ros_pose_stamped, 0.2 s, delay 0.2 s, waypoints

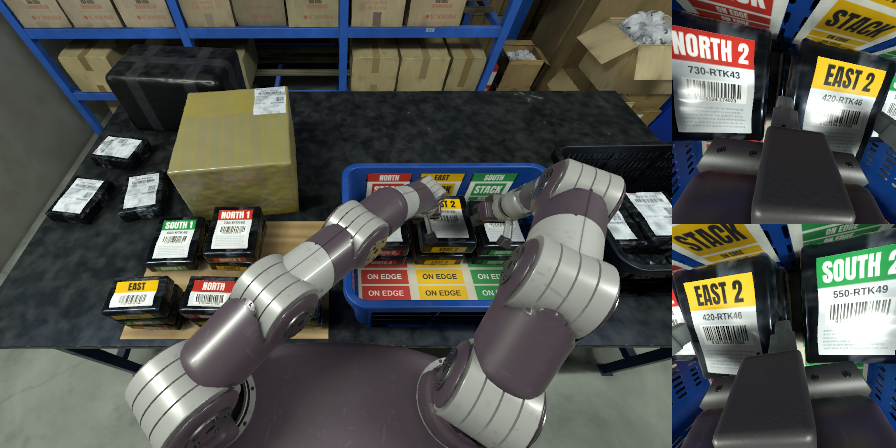R 541 -406 155, 36 17 -92, 8 -99 -15, 0. L 549 -238 158, 36 -14 -92, -4 -99 13, 0. Base. Head 0 55. Camera 16 -3 898, 57 0 -82, 0 -100 0
right_pose: {position: {x: 0.5414, y: -0.4062, z: 0.1549}, orientation: {x: -0.979, y: -0.026, z: -0.188, w: 0.081}}
right_gripper: {position: 0.0000}
left_pose: {position: {x: 0.5493, y: -0.2382, z: 0.1577}, orientation: {x: 0.980, y: -0.009, z: 0.185, w: 0.070}}
left_gripper: {position: 0.0000}
base: {forward: 0.0000, left: 0.0000, turn_left: 0.000}
head: {pan: 0.002, tilt: 0.963}

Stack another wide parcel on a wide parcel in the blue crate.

right_pose: {position: {x: 0.5533, y: -0.4028, z: 0.1139}, orientation: {x: -0.978, y: -0.031, z: -0.187, w: 0.089}}
left_pose: {position: {x: 0.5640, y: -0.2447, z: 0.1205}, orientation: {x: 0.978, y: -0.006, z: 0.192, w: 0.082}}
base: {forward: 0.0000, left: -0.0003, turn_left: 0.000}
